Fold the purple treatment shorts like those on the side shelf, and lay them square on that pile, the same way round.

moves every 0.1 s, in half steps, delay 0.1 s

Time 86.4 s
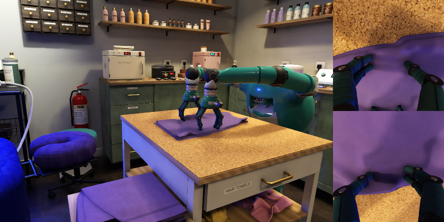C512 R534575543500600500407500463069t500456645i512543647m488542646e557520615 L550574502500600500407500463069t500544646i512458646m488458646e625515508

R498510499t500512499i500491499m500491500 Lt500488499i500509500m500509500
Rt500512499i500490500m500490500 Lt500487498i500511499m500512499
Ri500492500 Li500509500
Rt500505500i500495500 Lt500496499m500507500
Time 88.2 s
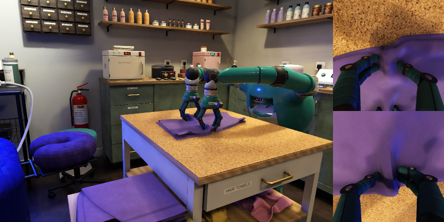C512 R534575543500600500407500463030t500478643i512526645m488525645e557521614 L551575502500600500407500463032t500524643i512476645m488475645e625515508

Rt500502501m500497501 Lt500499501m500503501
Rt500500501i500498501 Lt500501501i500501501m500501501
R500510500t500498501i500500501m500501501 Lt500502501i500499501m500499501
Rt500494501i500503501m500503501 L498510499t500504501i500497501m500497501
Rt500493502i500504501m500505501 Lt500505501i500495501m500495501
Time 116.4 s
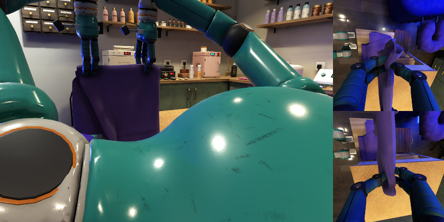C512 R482507436494599512452487587003t500491643i512511645m488511645e550484417 L443507415493599512453486587002t500509643i512490645m488491645e424477342

hold
hold
hold
hold
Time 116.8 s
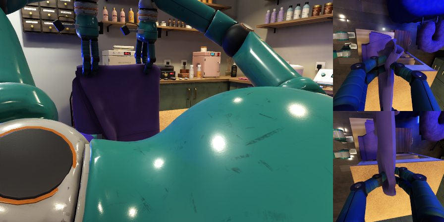C512 R482507436494599512452487587003t500491643i512511645m488511645e550484417 L443507415493599512453486587002t500509643i512490645m488491645e424477342

hold
hold
hold
hold
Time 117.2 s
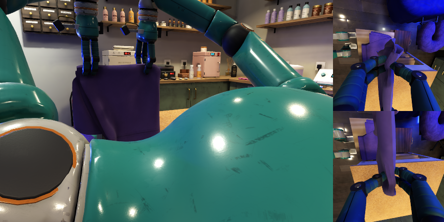C512 R482507436494599512452487587003t500491643i512511645m488511645e550484417 L443507415493599512453486587002t500509643i512490645m488491645e424477342

B508501498
B522502494
B534503490
B535503490
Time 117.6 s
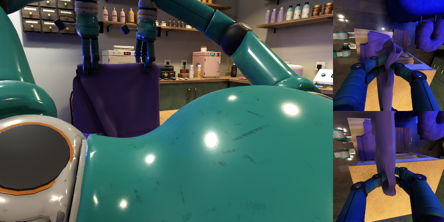C512 R480507443494599512453486587003t500491643i512511645m488511645e548484423 L440507422493599513454486588002t500509643i512490645m488491645e420477350

B524502493
hold
hold
hold
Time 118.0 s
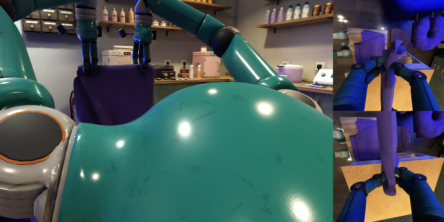C512 R478507450494599512455487588003t500491643i512511645m488511645e546484429 L438507430494599512455486588002t500509643i512490645m488491645e417477357

hold
hold
hold
hold
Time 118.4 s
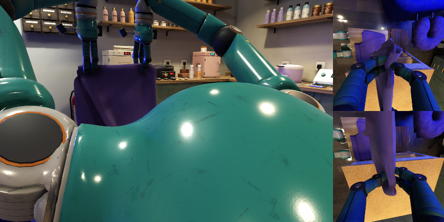C512 R478507449494599512455487588003t500491643i512511645m488511645e546484428 L438507429494599513455486588002t500509643i512490645m488491645e418477356

hold
hold
hold
hold
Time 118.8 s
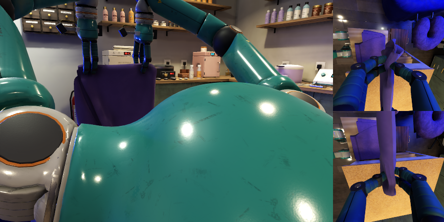C512 R478507449494599512455487588003t500491643i512511645m488511645e546484428 L438507429494599513455486588002t500509643i512490645m488491645e418477357

hold
hold
hold
hold
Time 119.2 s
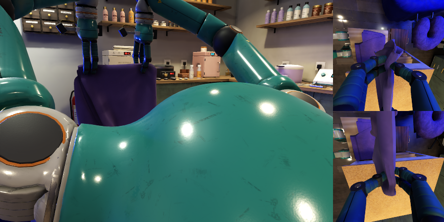C512 R478507449494599512455487588003t500491643i512511645m488511645e546484428 L438507429494599513455486588002t500509643i512490645m488491645e418477357

hold
R501500498 L501500498
R505502489 L503502488
R508504477498500499500 L508504477498500499500
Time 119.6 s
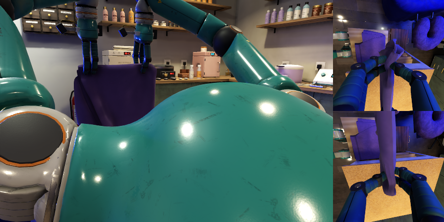C512 R478507448494599512455487588003t500491643i512511645m488511645e547484428 L439507428494599513455486588002t500509643i512490645m488491645e417477356

R510504472496500499500 L510504470496500499500
R511504468 L511506468
R512506464497500497500 L512506464497500497500
R515508460497500497500 L513506460497500497500
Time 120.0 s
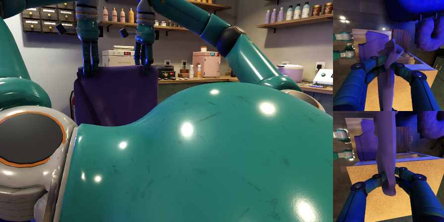C512 R480508442495599510454488588003t500491643i512511645m488511645e549485429 L441508422494599511455488588002t500509643i512490645m488491645e414477353

R515508458496500499500 L513508458496500499500
R516508457496500499500 L516508457496500499500
R516508455495502497500 L516508455495500497500
R515508452495502497500 L517510453495500497500
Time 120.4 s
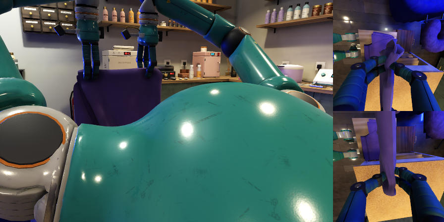C512 R484510433496600508454491588003t500491643i512511645m488511645e553485430 L444510413496600508455491589002t500509643i512490645m488491645e410477348

R515508450494500498500 L518510449494500498500m500514494
R518510449494500498500e517494498 L518510449494500498500e479510484
R520512449494500498500 L518512449495500497500
R520516449495500497500 L517518451495500497500
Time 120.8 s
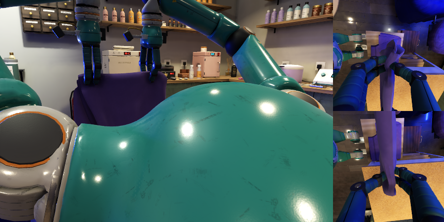C512 R488513421498600504454495589003t500491643i512511645m488511645e557484430 L449513400498600504454495589002t500509643i512490645m488491645e405478343

R519524451493500496500 L521524452493500496500
R522528456493500496500 L522528454493500496500e482520497
R521530458492500498500 L522530456493500496500e484522500
R520530456492500498500 L520532458492500498500
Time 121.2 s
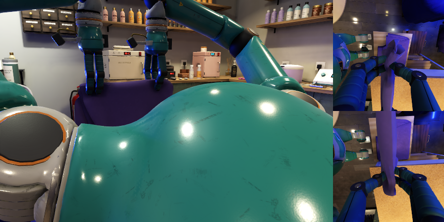C512 R493519411500600500454500589003t500491643i512511645m488511645e560486431 L453519390500600500454500589002t500509643i512490645m488491645e401482341

R522530456495500497500e516502502 L522530456494500498500
R522530456495500497500e514500502 L522530456495500497500
R522530456493500496500e512504503 L522530456493500496500e486516496
R521530460492500498500i500485494e509508504 L521530460493500496500e486524507
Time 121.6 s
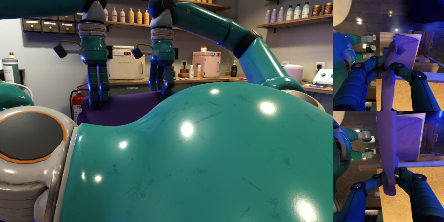C512 R498526401503600496454505589003t500491643i512511645m488511645e563487432 L458526380502600496454505589002t500509643i512490645m488491645e399483339

R520530462494500498500e509508504 L518530463495500497500
R518530463495500497500e505506503 L518532463495502497500
R515536473495500497500e505510505 L518536472495502497500
R514540485494500498500e508516508 L515540483
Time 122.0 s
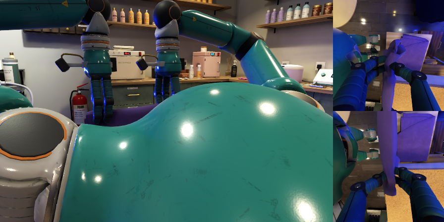C512 R502533393505600492454509589003t500491644i512510645m488511645e564489433 L462533373504600492455509589002t500509643i512490645m488491645e397486339

R513542491496500499500e510516509 L513542491496500499500
R513540491496500499500 L513540491494500498500
R511536489497500497500 L511536490
R509532490497500497500 L510532492499500498500
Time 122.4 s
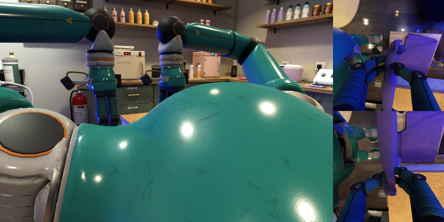C512 R505542391506599489455512588003t500491644i512510645m488511645e566492435 L465542371505599489455512588002t500509643i512489645m488491645e397489342

R508528492 L508530492499500498500
R508524494498500499500 L508524492
R505514497 L505514495498500499500
R502504499
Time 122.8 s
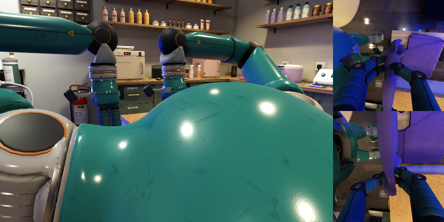C512 R506547390507599488455514588003t500491644i512510645m488511645e566494436 L467547369506599488455513588002t500509643i512489645m488491645e396490343

hold
hold
hold
hold
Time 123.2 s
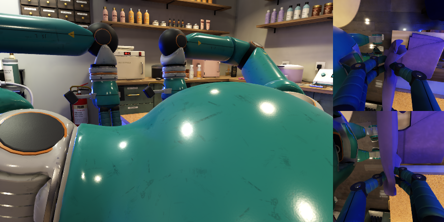C512 R507547390507599488455514588003t500491644i512510645m488511645e566495436 L467547369506599488455514588002t500509643i512489645m488491645e396491343

hold
hold
R500500500
hold
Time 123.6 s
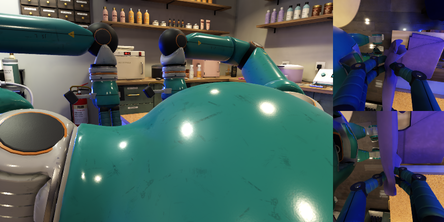C512 R507547390507599488455514588003t500491644i512510645m488511645e566495436 L467547369506599488455514588002t500509643i512489645m488491645e396491343

R500500500498500499500
hold
hold
hold
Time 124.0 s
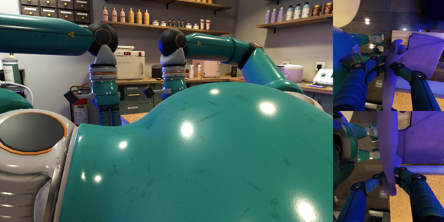C512 R506547390507599487455514588003t500491644i512510645m488511645e566495436 L467547369506599488455514588002t500509643i512489645m488491645e396491343

hold
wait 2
R502502494 L503504495
R504506491 L505508489
R507510487 L507510487
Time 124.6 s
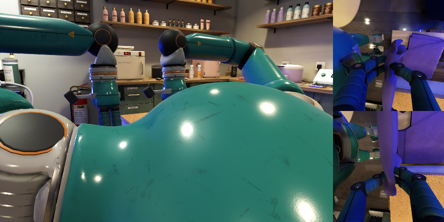C512 R507547389507599487455514588003t500491644i512510645m488511645e566495436 L467548369506599488455514588002t500509643i512489645m488491645e396491343

R507510487 L508510486500498500500
R508510486 L508510484
R508510486499498502500 L508510484
R508512484e502498499 L508512484
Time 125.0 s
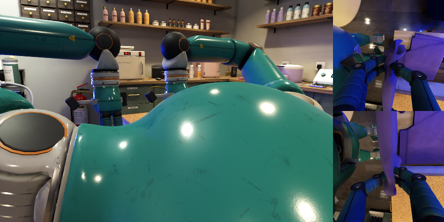C512 R509550386507599487454514588003t500491644i512510645m488511645e566495436 L469550365506599488454514588002t500509643i512489645m488491645e397490344

R508514484e501496498 L508514484
R504518491498500499500e496502499 L507518489498498499500
R501524496 L503524497
R500528500498500499500 L500528500499500498500
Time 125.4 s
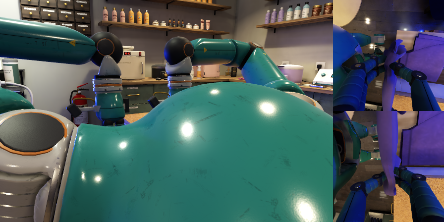C512 R510554383506599487454515587003t500491644i512510645m488511645e566496436 L471554363506599487453514587002t500509643i512489645m488491645e397492345

R499528502 L500530500
R501530502499500498500 L500530500498500499500
R502532501 L501530502498500499500e501510511
R500532500498500499500 L501532502e500508508
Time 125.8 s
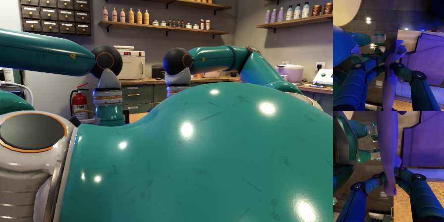C512 R510560384508599486454516587003t500491644i512510645m488511645e564500438 L471560363507599486453516587002t500509643i512489645m488491645e396495347

R500532500 L500532500
R502532501498500499500 L501532498498500499500
R499532502 L499532502
R498530508498500499500 L498532508499500498500
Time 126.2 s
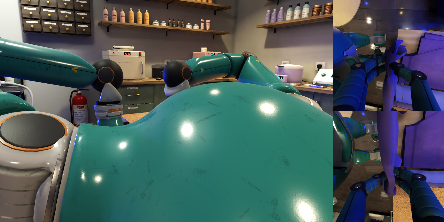C512 R510567384508599485454517587003t500491644i512510645m488511645e563504440 L471567363508599485454517587002t500509643i512489645m488491645e396498350

R496528514e505514505 L496528514499500498500
R492524521498500499500 L492524521498500499500
R489522526498500499500 L489522524498500499500
R488518528496500499500 L487518527498500499500
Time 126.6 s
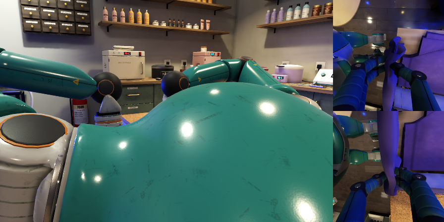C512 R509573386508598484454518587003t500491644i512510645m488511645e564507441 L470573365509598484454518587002t500509643i512489645m488491645e396501351

R486512529 L486512529498500499500
R485506531499500498500 L485506531496500499500
R485502531497500497500 L484502531497500497500
R483500533 L484500531497500497500
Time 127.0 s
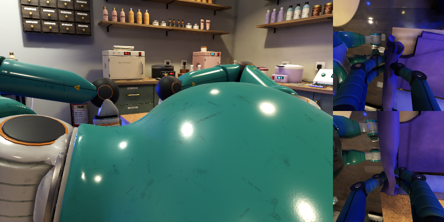C512 R506576392509598482454521586003t500491644i512510645m488511645e565511441 L467576372509598482454521586002t500509643i512489645m488491645e395505352

R483498533496500499500 L483498533
R485498533497500497500e496498499 L485500533498500499500
R485500533 L485500533496500499500e501502504
R484500531498500499500 L484500531e503500505
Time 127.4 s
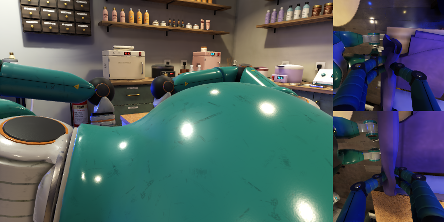C512 R503576399511597478455524586003t500491644i512510645m488511645e565512442 L463576379511597480454523586002t500509643i512489645m488490645e394507352

R484500531496500499500 L484498531498500499500e501504504
R486500529497500497500 L486500529496500499500e502506507
R486498529497500497500 L485500531497500497500e504504507
R486500529 L486500529
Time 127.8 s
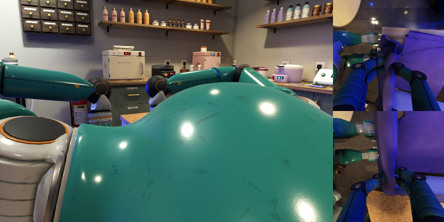C512 R499576407513596476455527585003t500491644i512510645m488511645e563513442 L460576386513596476454527585002t500509643i512489645m488490645e395508354

R486500529498500499500 L487500527496500499500
R487500527496500499500 L487500527
R487498527 L485500527496502499500
R487498527498500499500 L487500527
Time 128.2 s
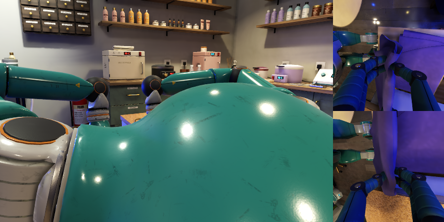C512 R496576413513595473455530584003t500491644i512510645m488511645e561515442 L456576392514596474455529584002t500509643i512489645m488490645e396509356

R487500526499500498500 L487500526499500498500
R489500524497500497500 L488500524
R490500522 L488500522498500499500
R488500522498500499500 L490500522496500499500
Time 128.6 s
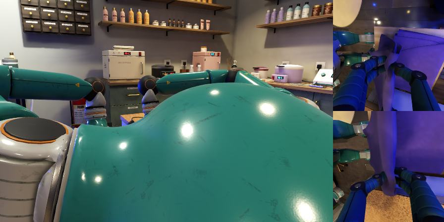C512 R493576418515595472456532584003t500491644i512510645m488511645e559516442 L454576397515595473456531584002t500509643i512489645m488490645e396511357

R488500522498500499500 L490500522
R490500520498500499500 L490500520498500499500
R491498518498500499500 L491500518i500516493
R492498516 L492500516498500499500
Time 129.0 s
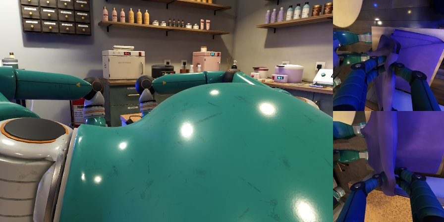C512 R491576422515594470456533583003t500491644i512510645m488511645e557517443 L452576401516594471456533583002t500509643i512489646m488490645e398512360

R492500514498500499500 L492500514
hold
hold
L500498500
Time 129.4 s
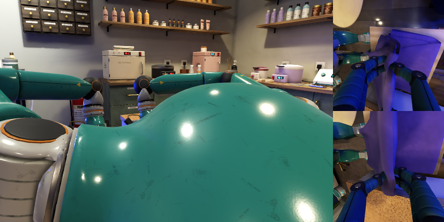C512 R489576425516594469456535583003t500491644i512510645m488510645e555518442 L450576404516594470456534583002t500509643i512489646m488490645e399513361

hold
hold
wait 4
R498504506499500498500 L497504503498500499500
R496508509 L496508509496500499500
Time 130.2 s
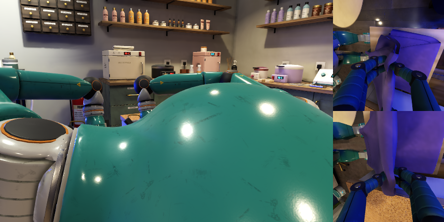C512 R489576425516594469456535583003t500491644i512510645m488510645e555518442 L450576404516594470456534583002t500509643i512489646m488490645e399513361

R494512513496500499500 L494512513497500497500
R494512513496500499500 L494512513497500497500
R494514515497500497500 L492514514
R492514516497500497500 L492516516496500499500
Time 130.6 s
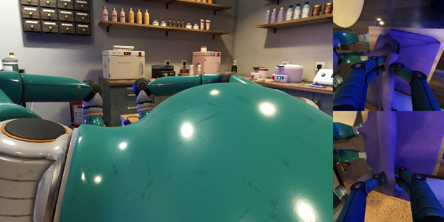C512 R488579428517593467457537582003t500491644i512510645m488510645e552520443 L449579407518593467457537582002t500509643i512489646m488490645e400515363

R492516516497500497500 L492516516494500498500
R492516516497500497500 L492516516495500497500
R493518519497500497500 L491518518497500497500
R490518520494500498500t500519490 L490520520497500497500
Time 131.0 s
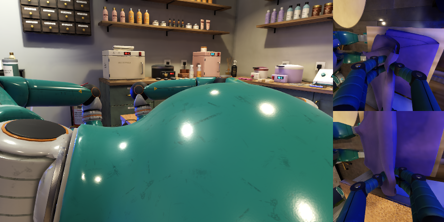C512 R486582431519591464458540581003t500491644i512510645m488510645e549523442 L447582410519591464457541581002t500509643i512489646m488490645e402519366

R490520520494500498500 L490520520494500498500
R490520520497500497500 L490520520494500498500
R490522520497500497500m500485494 L490522520497500497500
R491524518495500497500e472512495 L491522518497500497500
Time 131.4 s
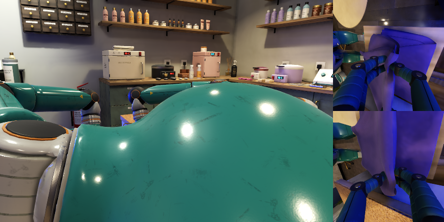C512 R484586435520590461458544580003t500490644i512510645m488510645e545526442 L445586414521590461458544579002t500509643i512489646m488490645e404522369

R493524519495500497500 L491524518494500498500
R491522518496500499500 L491524518494500498500
R493526517496500499500i500485493 L492526516497500497500
R492524516497500497500 L492524516497500497500
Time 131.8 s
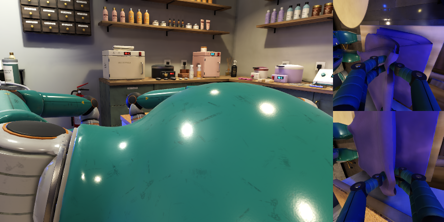C512 R482592439522588457459548578003t500490644i512510645m488510645e539530440 L443592419523587457459549577002t500509643i512489646m488490645e409527374

R492522516495500497500 L492524516496500499500
R492522516 L493522517496500499500
R494524515496500499500 L494522515496500499500
R494522513497500497500 L495524511496500499500
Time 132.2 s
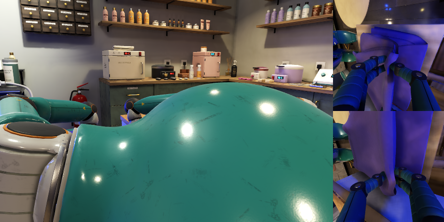C512 R481597443524586455460551576003t500490644i512510645m488510645e533534438 L441597422524586455460552576002t500509643i512489646m488490645e414532377

R495522511497500497500 L495524511497500497500
R496522509 L496520509497500497500
R496520509498498499500 L496518509496500499500
R496518509497500497500 L496518507
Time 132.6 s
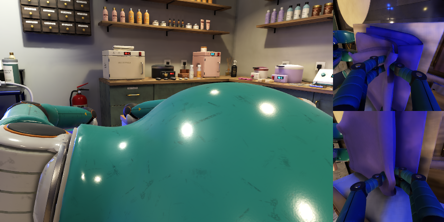C512 R480601445525584453461554575003t500490644i512510645m488510645e529537436 L440601424526584452460554574002t500509643i512489646m488490645e417535379

R496516507 L496516507498502499500
R497514505498500499500 L497514505
Rm500485493 L499510504498500499500
hold
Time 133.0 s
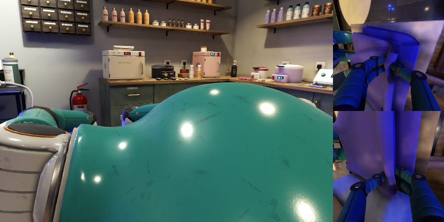C512 R479605446526583451461556573003t500490644i512510645m488510646e523541433 L440605425526583451461556573002t500509643i512489646m488490645e422539382

hold
L500500500
hold
R499500504 L499498504502500501500
R498498508502500501500 L496496507
